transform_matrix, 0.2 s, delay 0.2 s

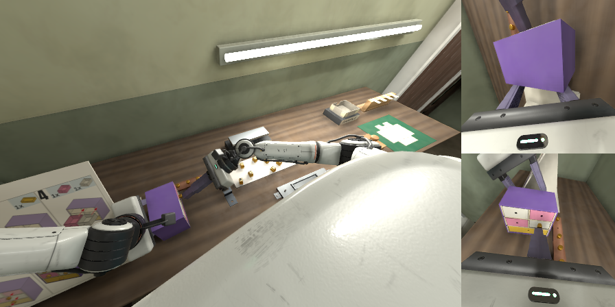R 418 -48 48, 13 84 -53, 99 -14 1, 0. L 418 79 48, 52 -6 -85, -85 10 -52, 70. Base. Camera 134 -42 553, 54 -36 -76, -55 -84 0
right matrix: 0.071 0.989 0.126 0.418 0.525 -0.144 0.839 -0.048 0.848 0.006 -0.530 0.048; gripper: 0.000
left matrix: -0.115 -0.847 0.519 0.418 -0.993 0.099 -0.058 0.079 -0.002 -0.523 -0.853 0.048; gripper: 0.070
base: 0.000 0.000 0.000

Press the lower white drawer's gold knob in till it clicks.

right matrix: 0.068 0.990 0.122 0.416 0.513 -0.139 0.847 -0.045 0.856 0.004 -0.517 0.051
left matrix: -0.139 -0.846 0.515 0.416 -0.990 0.120 -0.071 0.070 -0.002 -0.520 -0.854 0.047
